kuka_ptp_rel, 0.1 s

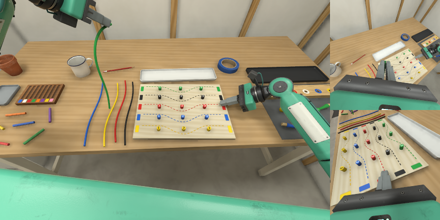R joints 30 44 -30 100 94 -72 125, 581 -199 27, 11 77 -63, 99 -13 0, 0. L joints 69 53 -32 126 -104 90 30, 550 225 361, 65 -38 -66, -52 -86 -1, 5. Torso joints 586. Camera 127 9 548, 59 7 -80, 11 -99 0

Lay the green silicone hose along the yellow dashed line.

L: PTP_REL {A1 0.01, A2 -1.14, A3 -0.01, A4 -0.24, A5 1.99, A6 -0.66, A7 -2.68}
L: GRIP(0.4)
